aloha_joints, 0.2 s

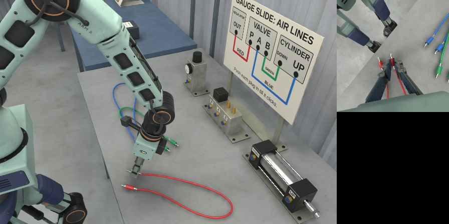R joints 24 40 8 115 1 43 -163, 373 -84 42, -26 18 -95, 58 82 0, 13. Torso joints 380. Base. Camera 255 -661 760, 29 71 -64, 93 -37 0
[0.424, 0.698, 0.131, 2.006, 0.016, 0.749, -2.850, 0.09, 0.380, 0.000, 0.000, 0.000]

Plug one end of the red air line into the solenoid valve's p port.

[0.483, 0.649, 0.192, 2.009, 0.028, 0.785, -2.722, 0.00, 0.380, 0.000, 0.000, 0.000]
